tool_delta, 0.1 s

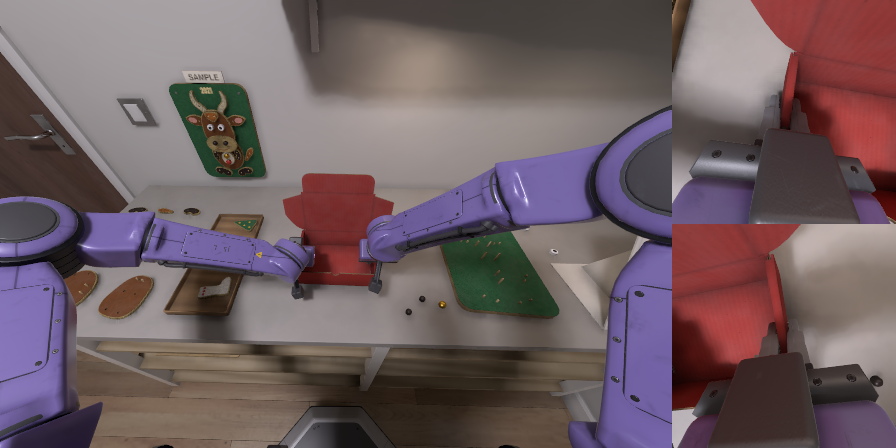R 107 524 385, 1 90 43, 100 0 -4, 13. L -103 532 417, 0 73 69, 100 4 -4, 14. Base. Head 0 45. Camera 563, 0 71 71, 100 0 0

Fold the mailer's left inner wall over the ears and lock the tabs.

R500500503500500499487 L494498511502501500496
